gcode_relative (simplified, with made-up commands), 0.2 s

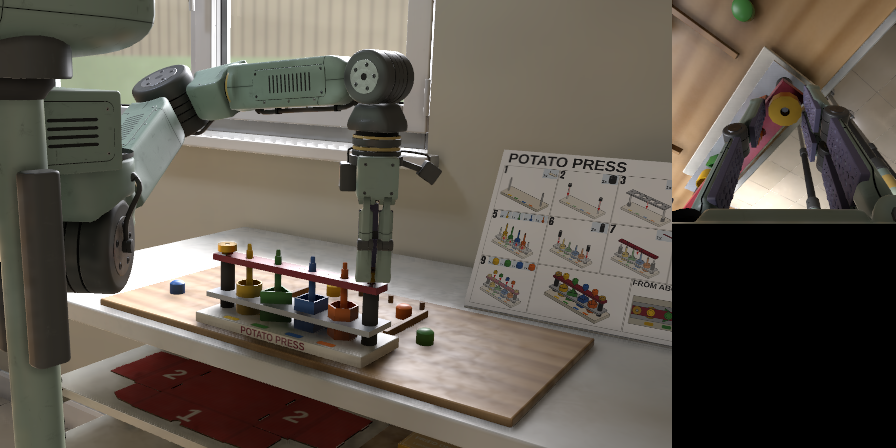R 557 -171 942, 0 0 -100, -73 -68 0, 34. Base. Camera -202 -748 1184, 75 63 -19, 65 -76 3

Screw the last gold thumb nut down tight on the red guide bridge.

G91 G1 X-0.9 Y0.2 Z0.5 A0.0 B0.1 C25.3 S34.4
